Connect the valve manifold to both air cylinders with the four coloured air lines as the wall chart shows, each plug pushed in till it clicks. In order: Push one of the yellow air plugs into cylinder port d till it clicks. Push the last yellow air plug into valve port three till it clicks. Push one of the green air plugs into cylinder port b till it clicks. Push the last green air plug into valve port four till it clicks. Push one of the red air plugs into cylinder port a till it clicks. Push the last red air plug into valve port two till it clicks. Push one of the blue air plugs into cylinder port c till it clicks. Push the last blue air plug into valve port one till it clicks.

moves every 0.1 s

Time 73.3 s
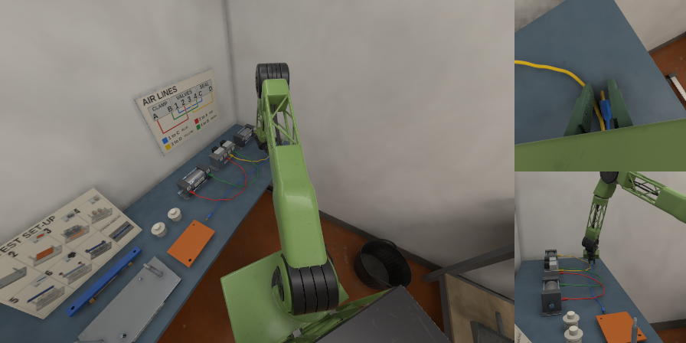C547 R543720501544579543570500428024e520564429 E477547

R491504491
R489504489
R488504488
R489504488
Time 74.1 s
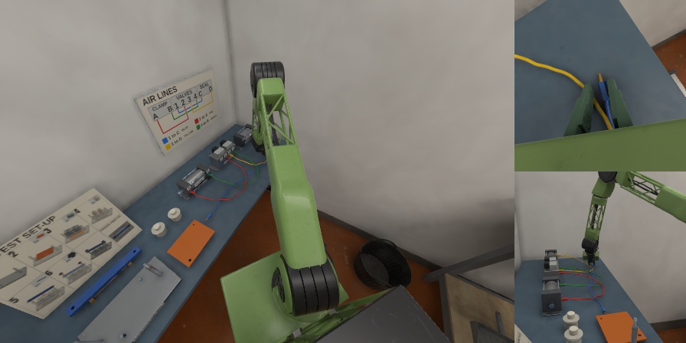C547 R537720496544579544569501428024e515562428 E477547

R497507493497499501500
R497507492
R497508493
R498508494
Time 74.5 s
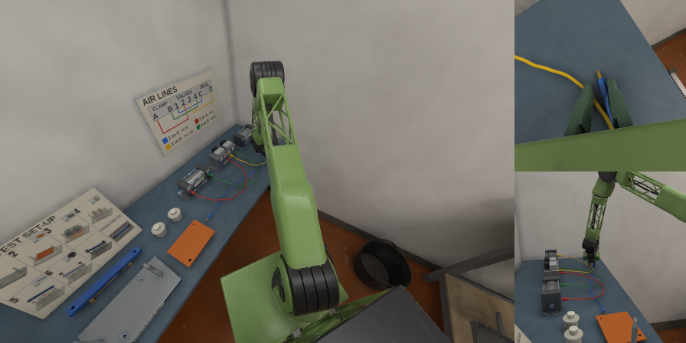C547 R536720494543579543570501428024e515562427 E477547

hold
hold
hold
R499508497497499500476
hold
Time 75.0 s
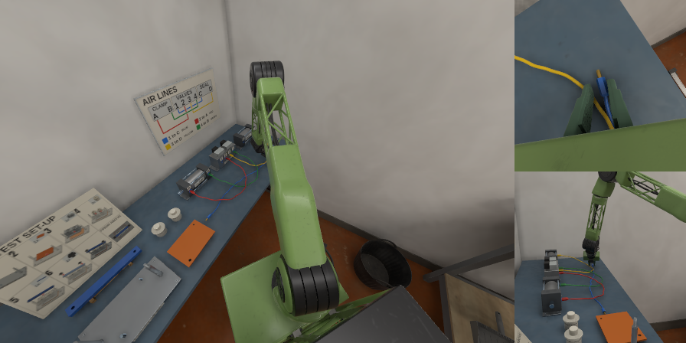C547 R536720494543579544570501428024e515561427 E477547

hold
R500507497497500500500
R501507497
hold
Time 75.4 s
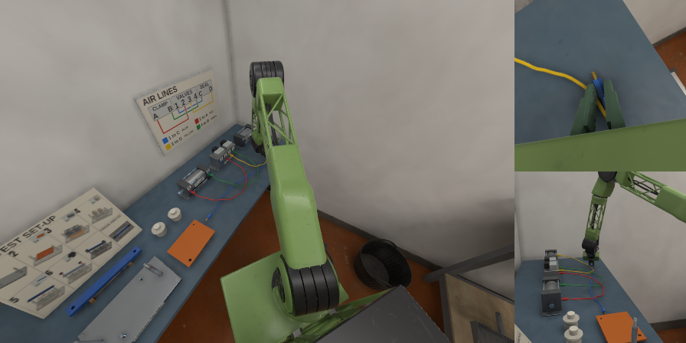C547 R536720494543580543570501429014e515562427 E477547

R500501498498497499500
R497491499497491499500
R492481503498484499500
R487474506499478499500
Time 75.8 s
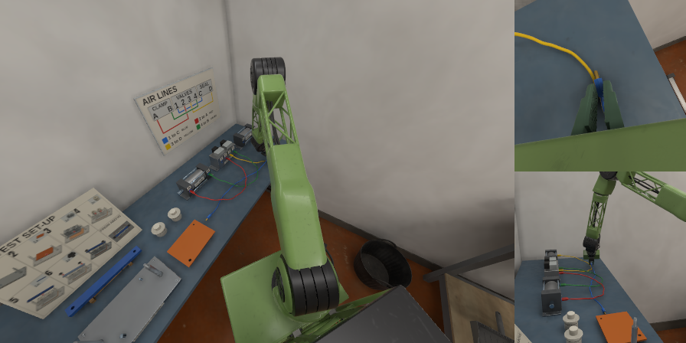C547 R534716494538580546579498438012e516557425 E477547

R482476507499475499500
R480482509499474499500
R480487509499474499500
R480491508499474499500
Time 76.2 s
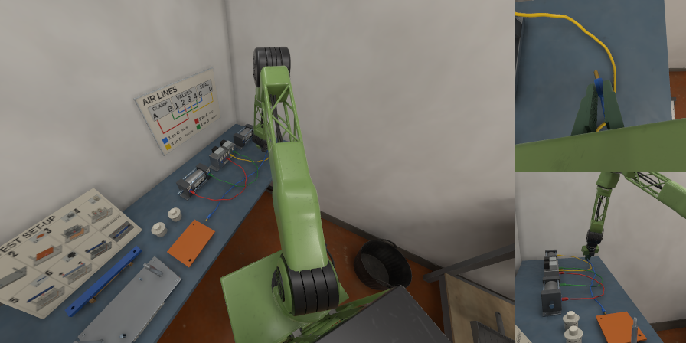C547 R526708498520580556596495473012e519549421 E477547

R481493508500475499500
R482494508500477499500
R482495508500478499500
R483495507500479499500
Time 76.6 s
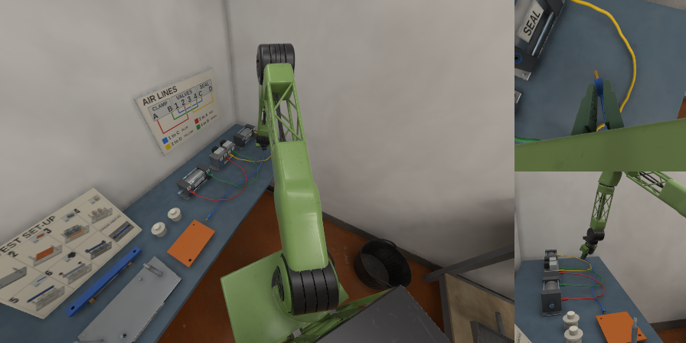C547 R518705501501580560599493508012e522547420 E477547

R483496506500479500500
R483497506500480500500
R484498506501481499500
R484498506501481499500
